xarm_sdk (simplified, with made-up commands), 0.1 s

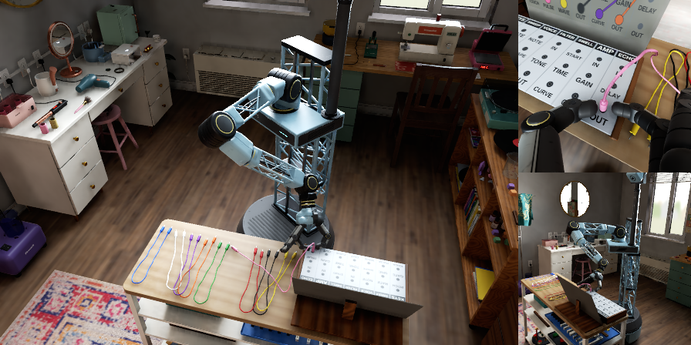R 335 550 67, 38 64 -67, 87 -49 2, 21, tips 0 -23 158, 30 122 159, 0 21 160, -30 122 159. Base. Camera 1189 1318 1410, -46 -62 -63, -80 60 0
arm.set_servo_cartesian([335.5, 549.8, 66.7, 178.6, -47.7, 61.4])
arm.set_gripper_position(114)
arm.move_thumb(0.0, -22.9, 157.7)
arm.move_index(30.3, 122.4, 159.1)
arm.move_middle(0.0, 20.9, 160.2)
arm.move_ring(-30.3, 122.4, 159.1)
base.move(0.0, 0.0, 0.0)

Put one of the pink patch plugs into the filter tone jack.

arm.set_servo_cartesian([335.2, 550.0, 67.1, 177.8, -36.1, 61.9])
arm.move_thumb(0.0, -22.4, 157.9)
arm.move_index(30.3, 124.7, 156.9)
arm.move_middle(0.0, 20.9, 160.6)
arm.move_ring(-30.3, 124.7, 156.9)
